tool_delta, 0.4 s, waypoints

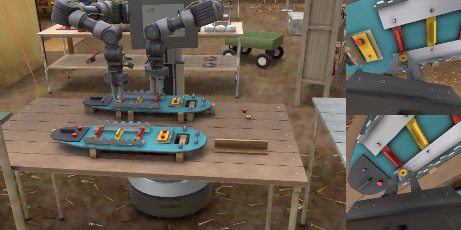R -275 640 1655, 0 100 0, 82 0 -57, 27. L -93 640 1722, 0 100 0, -82 -1 57, 27. Base. Camera 734, -1 41 91, 100 3 0

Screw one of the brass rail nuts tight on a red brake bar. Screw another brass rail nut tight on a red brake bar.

R500500500500500386500 L500500500501500386500 B500500500
